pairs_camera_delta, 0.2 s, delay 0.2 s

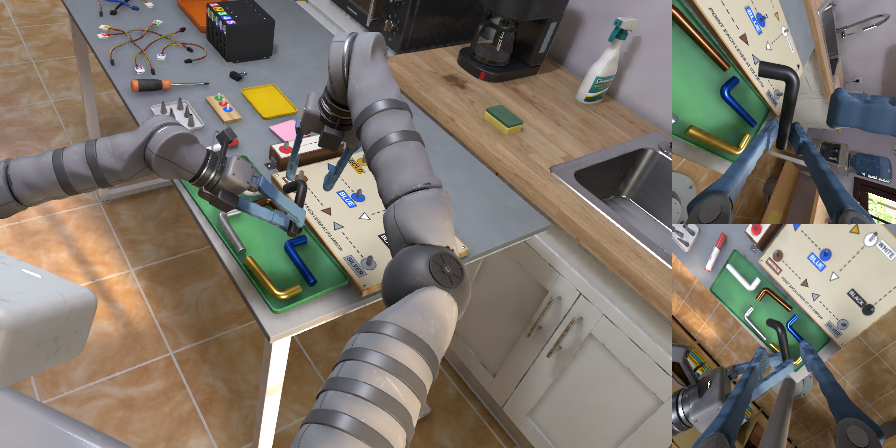R -42 -85 988, -30 54 79, 95 27 17, 50. L -78 -9 1011, 73 44 53, 67 -28 -69, 17. Camera 841, 15 -72 -67

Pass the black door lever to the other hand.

R: position x=-14 y=+22 z=+30 rotation rx=-0.4 ry=+1.0 rz=-0.4 grip=-14 | L: position x=+0 y=+0 z=+0 rotation rx=+0.1 ry=+0.0 rz=+0.0 grip=-17
